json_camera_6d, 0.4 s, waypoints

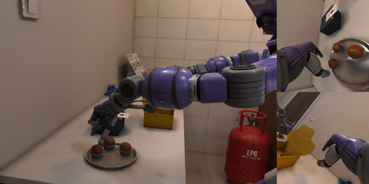R 180 -66 1312, -72 68 -12, -59 -69 -41, 25, tips 15 19 124, 15 74 126, 6 43 74, -10 40 66. L -137 146 762, -42 91 -1, 50 22 -84, 38, tips 15 -10 125, 15 -83 125, 6 -43 74, -10 -40 66. Base. Camera 399, 5 -97 -22
{"right": {"position": [0.180, -0.066, 1.312], "rotation": [0.365, 0.224, -0.904, -0.591, -0.694, -0.411], "gripper": 0.025, "thumb": [0.015, 0.019, 0.124], "index": [0.015, 0.074, 0.126], "middle": [0.006, 0.043, 0.074], "ring": [-0.010, 0.040, 0.066]}, "left": {"position": [-0.137, 0.146, 0.762], "rotation": [0.761, 0.356, 0.542, 0.495, 0.221, -0.840], "gripper": 0.038, "thumb": [0.015, -0.010, 0.125], "index": [0.015, -0.083, 0.125], "middle": [0.006, -0.043, 0.074], "ring": [-0.010, -0.040, 0.066]}, "base": [0.000, 0.000, 0.000]}

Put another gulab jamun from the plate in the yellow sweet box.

{"right": {"position": [0.180, -0.066, 1.312], "rotation": [0.365, 0.224, -0.904, -0.591, -0.694, -0.411], "gripper": 0.024, "thumb": [0.015, 0.019, 0.124], "index": [0.014, 0.074, 0.126], "middle": [0.006, 0.043, 0.074], "ring": [-0.010, 0.040, 0.066]}, "left": {"position": [-0.139, 0.190, 0.773], "rotation": [0.758, 0.367, 0.539, 0.495, 0.213, -0.842], "gripper": 0.038, "thumb": [0.015, -0.012, 0.125], "index": [0.015, -0.082, 0.125], "middle": [0.006, -0.043, 0.074], "ring": [-0.010, -0.040, 0.066]}, "base": [0.000, 0.000, 0.000]}
